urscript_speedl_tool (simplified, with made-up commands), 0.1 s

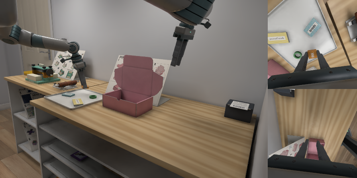R 205 98 872, -17 98 12, -60 0 -80, 37. L -323 308 1183, 20 97 11, -49 0 87, 39. Base. Camera 375, 1 26 97, 100 -4 0

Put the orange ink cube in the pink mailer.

right: speedl(in_tool([-0.003, 0.004, -0.002, 0.00, 0.00, 0.00]), a=5)
right: rq_move(181)
left: speedl(in_tool([-0.112, -0.169, -0.068, -0.04, -0.01, -0.20]), a=5)
left: rq_move(197)
set_base([0.000, 0.000, 0.00])
